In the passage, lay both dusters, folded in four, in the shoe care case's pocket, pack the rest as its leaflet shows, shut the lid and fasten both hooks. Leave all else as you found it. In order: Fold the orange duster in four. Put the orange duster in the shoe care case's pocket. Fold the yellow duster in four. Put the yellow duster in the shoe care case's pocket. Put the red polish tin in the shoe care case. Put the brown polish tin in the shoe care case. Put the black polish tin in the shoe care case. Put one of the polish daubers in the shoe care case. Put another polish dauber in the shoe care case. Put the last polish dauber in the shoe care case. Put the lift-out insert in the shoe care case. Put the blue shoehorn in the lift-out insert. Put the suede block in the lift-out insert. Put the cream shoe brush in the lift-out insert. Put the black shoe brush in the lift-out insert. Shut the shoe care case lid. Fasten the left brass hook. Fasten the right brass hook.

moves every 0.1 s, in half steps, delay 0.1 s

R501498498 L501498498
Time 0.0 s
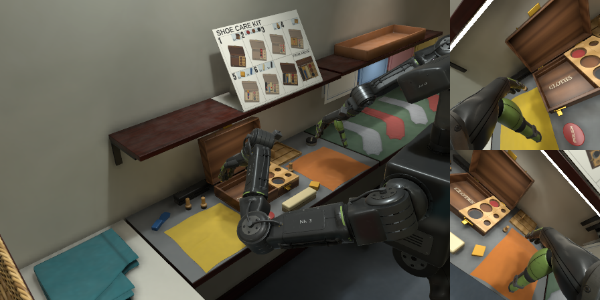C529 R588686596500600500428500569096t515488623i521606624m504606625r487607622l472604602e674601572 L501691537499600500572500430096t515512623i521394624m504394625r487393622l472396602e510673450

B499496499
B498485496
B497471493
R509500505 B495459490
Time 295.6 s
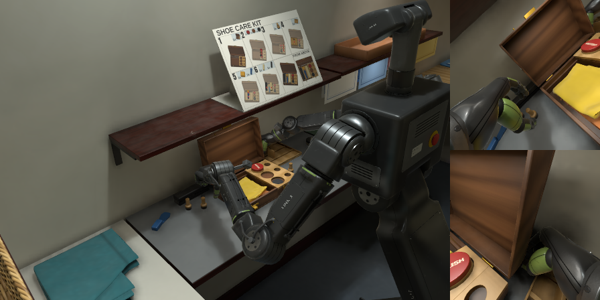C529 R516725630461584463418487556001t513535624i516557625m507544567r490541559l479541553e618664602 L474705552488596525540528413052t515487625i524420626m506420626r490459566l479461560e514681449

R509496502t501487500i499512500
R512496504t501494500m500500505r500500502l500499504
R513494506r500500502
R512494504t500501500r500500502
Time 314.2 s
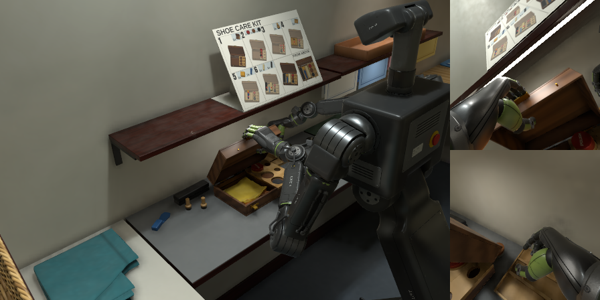C529 R534710638457583464422486561022t515521624i515573625m507544574r490540566l478539560e641657612 L516677580448559562537581455051t515486624i521420625m504419625r487420622l473418609e532696470

L515526481e512504479
L512530482m500503500
L513536480498500499500i500502500m500504500
L513542480502498501500m500505501
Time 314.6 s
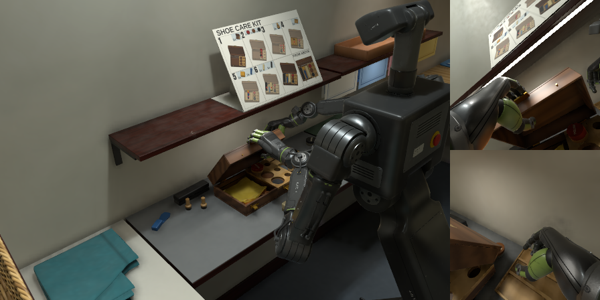C529 R534710638457583464422486561022t515521624i515573625m507544574r490540566l478539560e641657612 L520680576448557563536582456053t515486624i521419625m504417625r487419622l473418609e535697465

L512548482503498502500i500503500m500506501r500502499
L511552483502500501500i500504500m500507501
L507556485502500501500m500508501
L504558488503500502500m500509501r501502500
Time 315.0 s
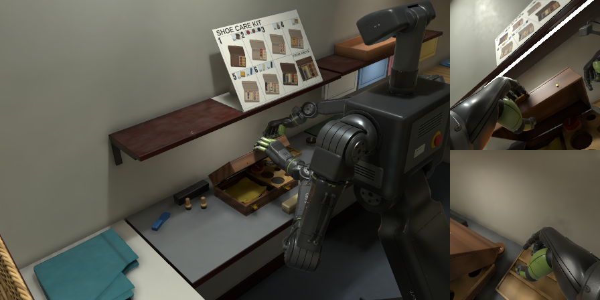C529 R534710637457583464422486561022t515521624i515573625m507544574r490540566l478539560e641657612 L524686570445551566532586461053t515486624i521419625m504417624r487419621l473418609e539697457

L501560493502500501500i500504500r501502500
L497560498502500501500i500504500m500510502
L494560501500500500500i501504500r500502500
L492558504498500499500i501504500m501510502
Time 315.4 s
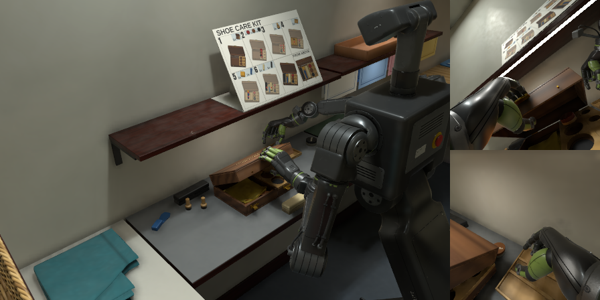C529 R535710637457583465422486561022t515521624i515573625m507544574r490540566l478539560e641657612 L528692566442541570526591468051t515486624i521421625m503418624r488421621l473418609e542697452

L489550507498500499500m501509501r499499500
L496528505500502500500i500499500
L500512500i499498500m500498501
Li499497500m500494500
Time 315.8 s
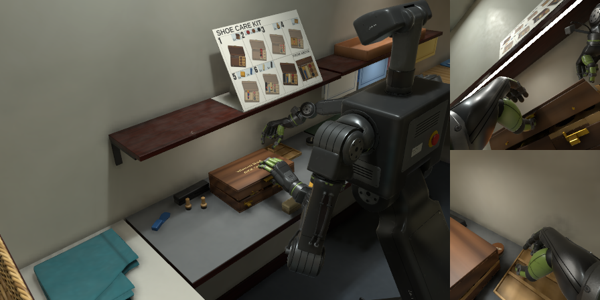C529 R533711638457583464422486561022t515521624i515573625m507544574r490540566l478539560e641657612 L527701567442540570525592469046t515487624i522423625m504428626r487421621l473418609e542697452

Lt500498500m500493499
hold
L500498497t500499500i500506500m500508499r500506500l500507500
L500498497502500501500i500512500m500512500r500512500l500513500
